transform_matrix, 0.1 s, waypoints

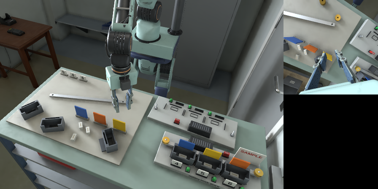R 556 61 1009, 0 0 -100, -65 76 1, 36. Base. Camera 1070 284 1616, -69 -20 -70, -32 95 5
matrix: -0.756 -0.654 -0.004 0.556 -0.654 0.756 0.004 0.061 0.000 0.006 -1.000 1.009; gripper: 0.036
base: 0.000 0.000 0.000

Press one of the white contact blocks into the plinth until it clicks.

matrix: -0.790 -0.613 -0.002 0.601 -0.613 0.790 0.004 -0.008 -0.001 0.005 -1.000 1.009
